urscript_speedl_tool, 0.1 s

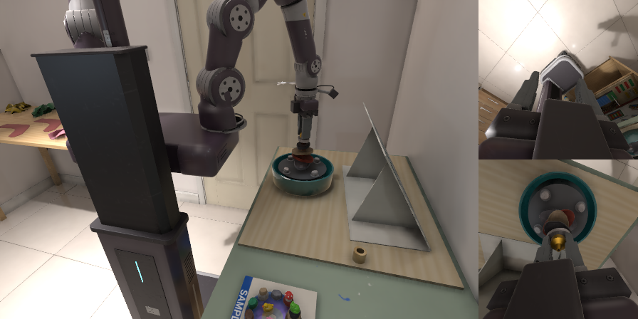R 199 364 853, 0 100 0, -17 0 99, 26. L -519 361 1083, 0 100 0, 94 0 33, 66. Base. Camera 1367, -3 47 88, 100 6 0

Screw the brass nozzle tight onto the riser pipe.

speedl(in_tool([0.000, 0.000, 0.000, -0.01, -0.04, 2.04]), a=5) # right
rq_move(255) # right
speedl(in_tool([0.000, 0.000, 0.000, 0.00, 0.00, 0.00]), a=5) # left
rq_move(77) # left
set_base([0.000, 0.000, 0.00])
